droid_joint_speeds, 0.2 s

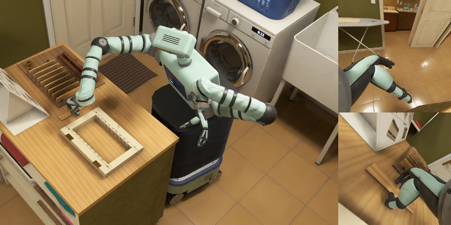R joints 119 40 -101 75 -139 122 -87, 647 -164 -3, 0 0 -100, 21 -98 0, 16, tips 14 19 90, 14 59 91, 5 37 55. L joints 91 132 -26 140 -129 133 -66, 370 398 255, 72 2 -69, 26 -93 25, 81, tips 13 10 103, 18 -89 104, 3 -89 105. Torso joints 99. Base. Camera 1101 1128 1505, -43 -52 -74, -83 55 10

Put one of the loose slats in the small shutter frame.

[0.09, 0.03, -0.02, 0.03, 0.03, 0.05, -0.05, 0.98, 0.000, 0.000, 0.000, 0.000, 0.000, 0.000, 0.000, 0.000, 0.000, 0.02, 0.01, -0.01, 0.01, 0.01, 0.00, 0.00, 0.00, 0.000, 0.000, 0.000, 0.000, 0.000, 0.000, 0.000, 0.000, 0.000, 0.000, 0.000, 0.000, 0.00]
